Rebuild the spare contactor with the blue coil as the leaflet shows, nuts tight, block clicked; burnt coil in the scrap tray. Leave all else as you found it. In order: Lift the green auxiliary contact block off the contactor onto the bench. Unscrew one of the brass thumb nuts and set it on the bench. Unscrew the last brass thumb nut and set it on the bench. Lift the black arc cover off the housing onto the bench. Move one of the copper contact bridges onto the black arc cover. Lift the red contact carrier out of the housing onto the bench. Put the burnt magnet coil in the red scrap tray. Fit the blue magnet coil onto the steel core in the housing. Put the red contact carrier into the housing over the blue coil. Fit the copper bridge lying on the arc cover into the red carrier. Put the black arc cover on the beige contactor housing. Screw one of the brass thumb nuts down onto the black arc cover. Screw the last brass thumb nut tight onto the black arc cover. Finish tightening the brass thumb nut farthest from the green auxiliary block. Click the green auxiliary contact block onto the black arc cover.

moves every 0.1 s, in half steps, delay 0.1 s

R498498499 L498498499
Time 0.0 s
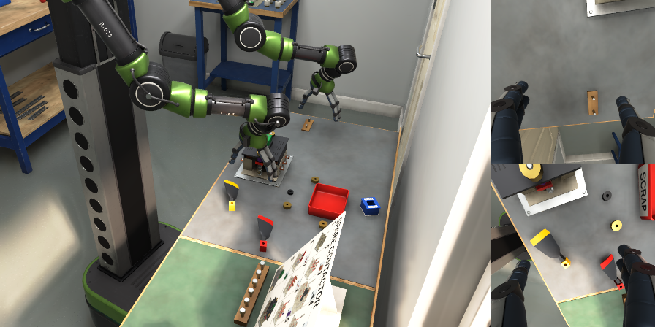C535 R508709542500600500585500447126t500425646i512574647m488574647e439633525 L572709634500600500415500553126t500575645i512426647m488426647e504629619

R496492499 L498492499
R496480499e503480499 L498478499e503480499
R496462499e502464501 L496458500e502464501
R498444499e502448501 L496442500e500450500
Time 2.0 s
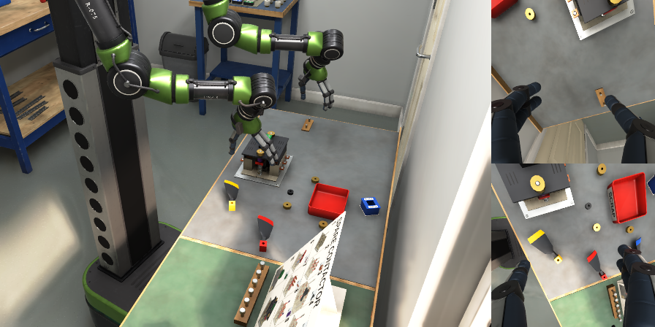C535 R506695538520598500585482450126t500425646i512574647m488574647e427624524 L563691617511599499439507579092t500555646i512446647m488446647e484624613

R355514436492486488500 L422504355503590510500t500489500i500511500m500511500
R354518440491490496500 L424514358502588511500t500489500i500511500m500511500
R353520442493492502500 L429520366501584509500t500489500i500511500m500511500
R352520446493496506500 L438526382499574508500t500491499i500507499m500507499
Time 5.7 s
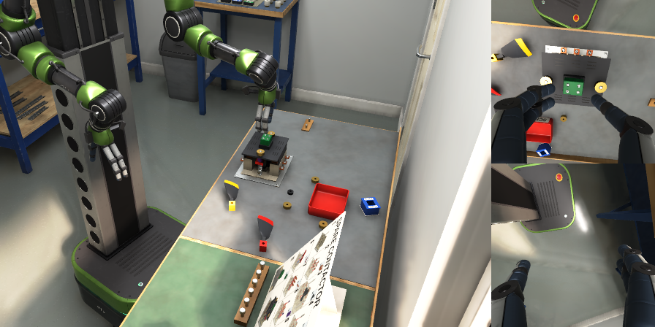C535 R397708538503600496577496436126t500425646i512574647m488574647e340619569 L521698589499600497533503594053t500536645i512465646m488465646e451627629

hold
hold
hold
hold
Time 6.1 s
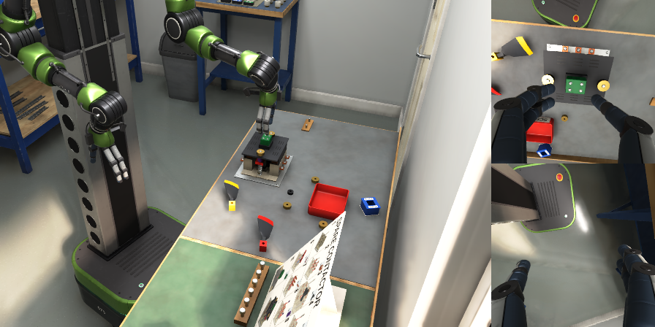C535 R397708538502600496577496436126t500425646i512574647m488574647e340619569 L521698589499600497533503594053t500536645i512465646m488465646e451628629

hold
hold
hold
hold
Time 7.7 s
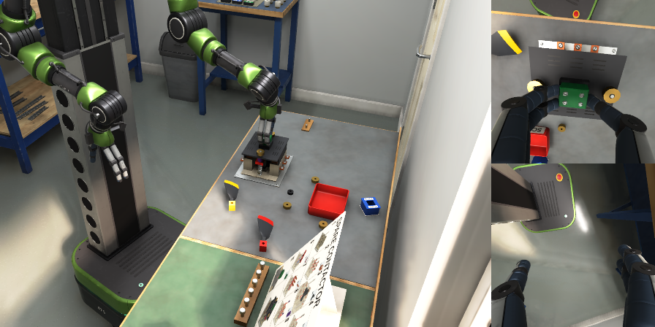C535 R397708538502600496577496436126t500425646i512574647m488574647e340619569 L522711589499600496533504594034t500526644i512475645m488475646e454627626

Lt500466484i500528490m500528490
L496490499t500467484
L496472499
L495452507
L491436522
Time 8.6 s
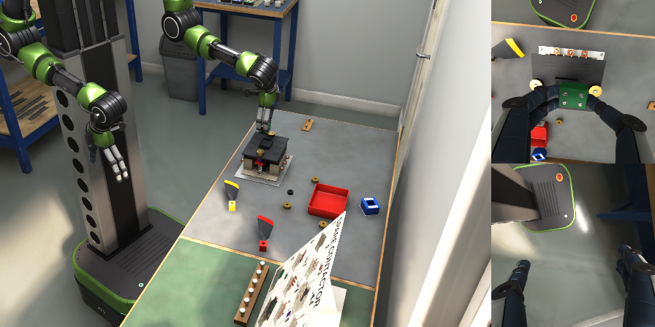C535 R397708538502600496577496436126t500425646i512574647m488574647e340619569 L520702599499600496533504594033t500525644i512475646m488475646e444628635

L465560649
L466586641
L470606619
L475618593
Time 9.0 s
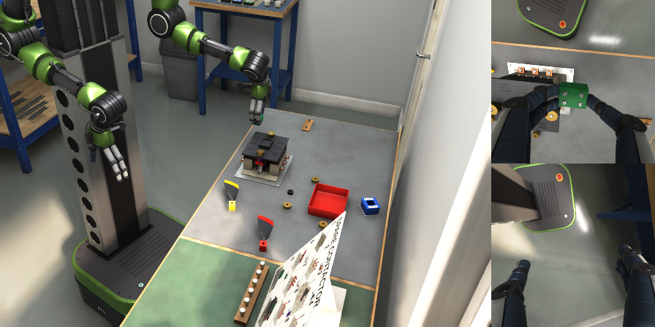C535 R397708538502600496577496436126t500425646i512574647m488574647e340619569 L515710621499600496533505594033t500525644i512475646m488475646e434628640

L483614562
L491598535
L496576516
L498554506
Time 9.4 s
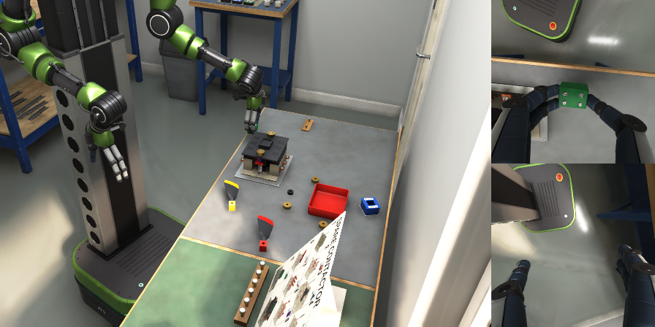C535 R397708538502600496577496436126t500425646i512574647m488574647e340619569 L511731634499600496533504594033t500525644i512475646m488475646e437628638

L499534502t500482494i500515496m500515496
L500518500t500501500i500501500m500501500
Lt500501500i500499500m500499500
Lt500502500i500497500m500497500
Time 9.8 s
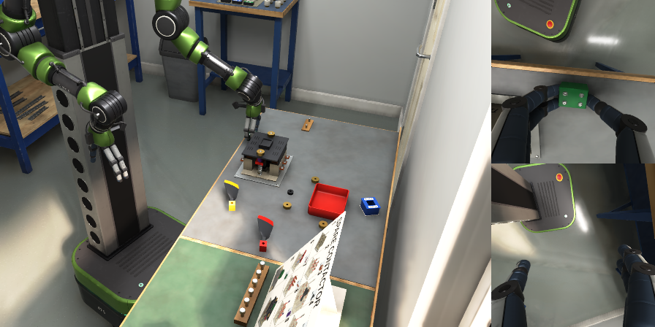C535 R397708538502600496577496436126t500425646i512574647m488574647e340619569 L511736635499600496533504594035t500526644i512474646m488474646e439628637

Lt500502500i500496500m500497500
Lt500506500i500493500m500493500
Lt500508501
Lt500505501
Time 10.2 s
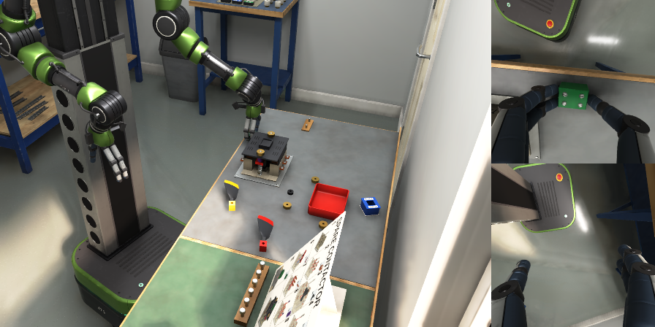C535 R397708538502600496577496436126t500425646i512574647m488574647e340619569 L512737635499600496533504594043t500530644i512470646m488470646e440628637

L497496501t500503501
L497482501
L498462499500502500500t500496501i500504501m500504501
L506434489500512500500t500492501i500507501m500507501
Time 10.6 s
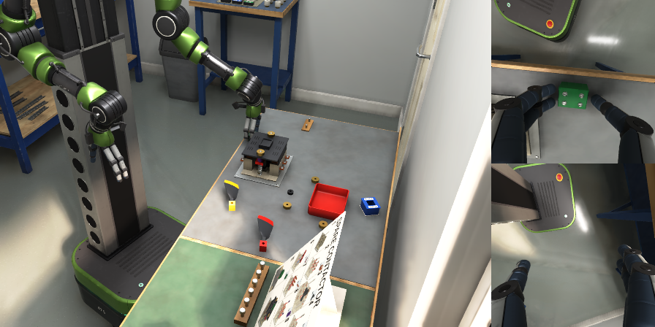C535 R397708538502600496577496436126t500425646i512574647m488574647e340619569 L511736635499600496533504594052t500536645i512466646m488466646e439628637

L514410475500530500500t500491498i500507499m500507499
L525396452500560500500t500497500i500503500m500503500
L536390428500590500500t500497500i500502500m500502500
L545396410499612502500t500484495i500512497m500512497
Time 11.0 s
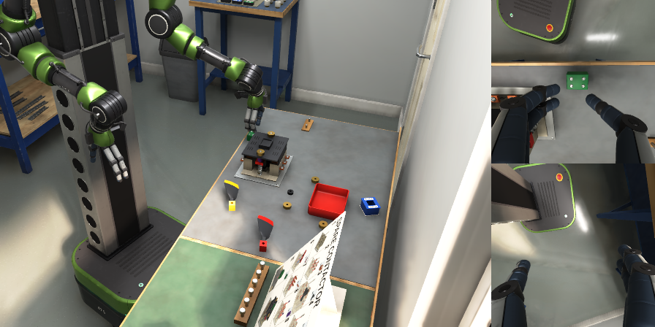C535 R397708538502600496577496436126t500425646i512574647m488574647e340619569 L513723631498600497547504588038t500527645i512473646m488472646e432628640

L550408403499624502500t500498500i500503500m500503500
L549426405499622502500t500493498i500507499m500507499
L546444413498614499500t500506503i500498502m500498502
L541464426498596499500t500504502i500498501m500498501
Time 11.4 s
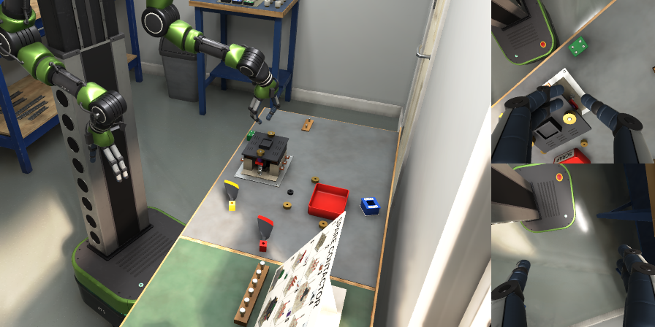C535 R397708538502600496577496436126t500425646i512574647m488574647e340619569 L522706614495600499595505531023t500520644i512479646m488479646e432628641

L533482440498578499500
L521500461498552499500
L510514480498528499500
L503516493
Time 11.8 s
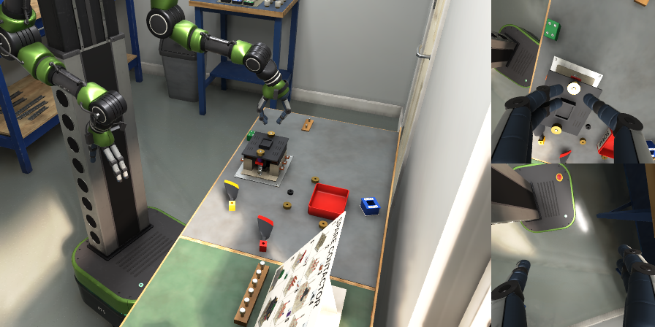C535 R397708538502600496577496436126t500425646i512574647m488574647e340619569 L527702604495600501599505490030t500524646i512477647m488477647e435628640

L501510498498504499500
hold
hold
hold
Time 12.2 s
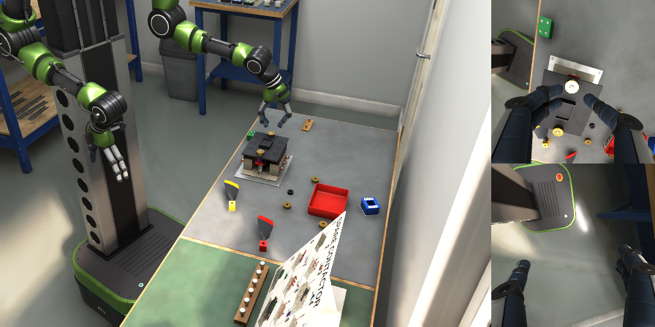C535 R397708538502600496577496436126t500425646i512574647m488574647e340619569 L528705603495600500599505485031t500524646i512477647m488477647e436628639

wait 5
L497516501502500501500
L497530503
L497542503
L497544501t500495500i500504500m500504500
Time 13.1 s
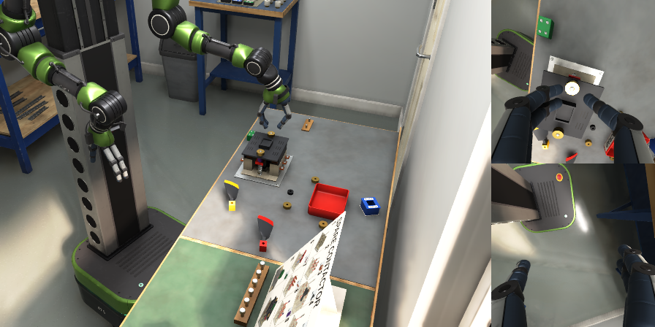C535 R397708538502600496577496436126t500425646i512574647m488574647e340619569 L527707603495600501599505485031t500524646i512477647m488477647e436628639

L497540501i500505500m500505500
L497532501t500494500i500505500m500505500
L497518501t500495500i500505500m500505500
Lt500497499i500502499m500502499
